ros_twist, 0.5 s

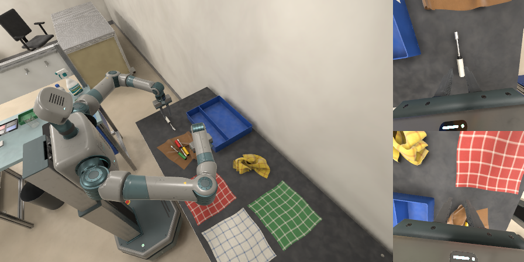R 578 -167 86, 0 0 -100, -100 0 0, 40. L 547 323 64, 0 -1 -100, -100 0 0, 35. Base. Camera 322 -797 1150, 23 60 -77, 85 -50 -13

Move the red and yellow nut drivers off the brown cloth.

right_twist: {linear: {x: 0.001, y: -0.001, z: -0.001}, angular: {x: 0.00, y: 0.00, z: 0.00}}
right_gripper: {position: 0.040}
left_twist: {linear: {x: 0.048, y: -0.158, z: 0.011}, angular: {x: 0.00, y: 0.00, z: 0.00}}
left_gripper: {position: 0.035}
cmd_vel: {linear: {x: 0.000, y: 0.000}, angular: {z: 0.000}}
